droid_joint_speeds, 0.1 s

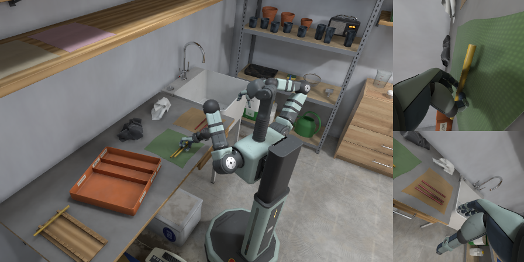R joints 170 52 68 129 84 -28 -16, 361 -223 1104, 1 1 -100, 100 0 1, 81, tips 13 -10 103, 18 89 104, 3 90 105, -11 90 102. L joints 136 -13 35 122 68 2 34, 457 193 862, -1 52 -85, -94 -30 -17, 3, tips 15 -27 90, 15 -47 92, 6 -37 55, -8 -35 49. Torso joints 625. Base. Camera -577 961 2039, 60 -51 -62, -63 -78 3

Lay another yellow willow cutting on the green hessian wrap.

[0.00, 0.00, 0.00, 0.00, 0.00, 0.00, 0.00, 0.00, 0.000, 0.000, 0.000, 0.000, 0.000, 0.000, 0.000, 0.000, 0.000, 0.000, 0.000, 0.000, -0.07, -0.03, -0.03, -0.02, 0.00, 0.04, 0.04, 1.00, 0.000, 0.000, 0.000, 0.000, 0.000, 0.000, 0.000, 0.000, 0.000, 0.000, 0.000, 0.000, 0.000, 0.000, 0.000, 0.00]
